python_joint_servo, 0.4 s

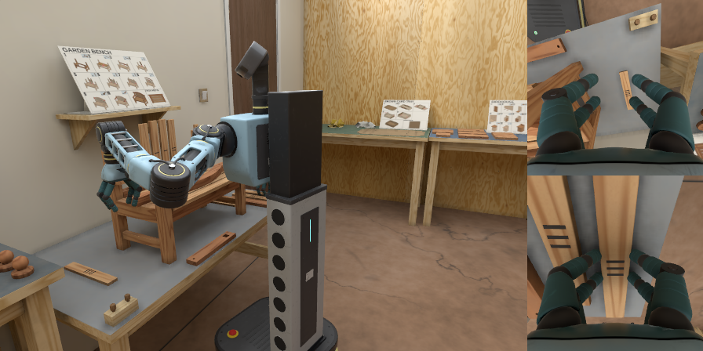R joints 33 32 -4 49 29 -86 56, 501 -487 15, -1 -1 -100, 28 -96 0, 34, tips 19 -24 130, 19 25 131, -19 25 131, -19 -25 131. L joints 110 130 -91 134 -89 110 95, 215 469 295, 0 0 -100, 0 100 0, 43, tips 18 30 131, 19 -30 131, -19 -30 131, -19 30 131. Torso joints 598. Base. Camera -771 880 648, 66 -70 -27, -74 -68 -3
right.servo_j([0.568, 0.563, -0.065, 0.860, 0.500, -1.493, 0.978])
right.gripper.move(0.034)
right.move_thumb(0.019, -0.024, 0.130)
right.move_index(0.019, 0.025, 0.131)
right.move_middle(-0.019, 0.025, 0.131)
right.move_ring(-0.019, -0.025, 0.131)
left.servo_j([1.929, 2.264, -1.583, 2.344, -1.548, 1.918, 1.661])
left.gripper.move(0.043)
left.move_thumb(0.018, 0.030, 0.131)
left.move_index(0.019, -0.030, 0.131)
left.move_middle(-0.019, -0.030, 0.131)
left.move_ring(-0.019, 0.030, 0.131)
torso.move(0.598)
base.move(0.000, 0.000, 0.000)

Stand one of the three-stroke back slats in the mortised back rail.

right.servo_j([0.470, 0.649, 0.033, 1.181, 0.587, -1.666, 1.051])
right.gripper.move(0.019)
right.move_thumb(0.019, -0.005, 0.123)
right.move_index(0.019, -0.005, 0.117)
right.move_middle(-0.019, -0.007, 0.117)
right.move_ring(-0.019, 0.005, 0.117)
left.servo_j([1.929, 2.265, -1.582, 2.345, -1.548, 1.919, 1.660])
left.gripper.move(0.044)
left.move_thumb(0.018, 0.029, 0.131)
left.move_ring(-0.019, 0.029, 0.131)
